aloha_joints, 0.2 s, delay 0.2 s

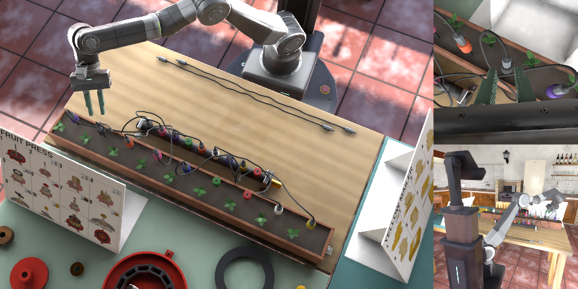R joints 44 47 29 40 87 -69, 632 -429 178, 62 29 -73, 46 -89 4, 24. Torso joints 217. Base. Camera 1107 189 1519, -34 -16 -92, -36 93 -3
[0.773, 0.824, 0.503, 0.691, 1.512, -1.202, 0.22, 0.217, 0.000, 0.000, 0.000]

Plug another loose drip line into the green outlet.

[0.753, 0.710, 0.559, 0.466, 1.626, -1.337, 0.22, 0.216, 0.000, 0.000, 0.000]
